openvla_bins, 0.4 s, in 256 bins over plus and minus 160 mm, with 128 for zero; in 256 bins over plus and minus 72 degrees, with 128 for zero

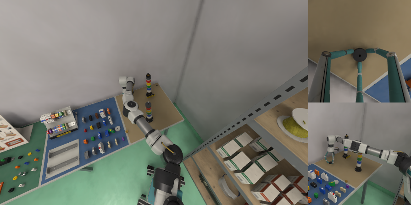R -287 -29 1188, 0 60 80, -80 48 -37, 47, tips 0 -29 200, 26 15 199, -26 15 199. Base. Head -74 53. Camera 948, 0 -60 -80

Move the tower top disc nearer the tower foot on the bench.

128 123 120 128 128 128 42 128 139 126 116 121 126 141 122 126 128 128 128 128 128
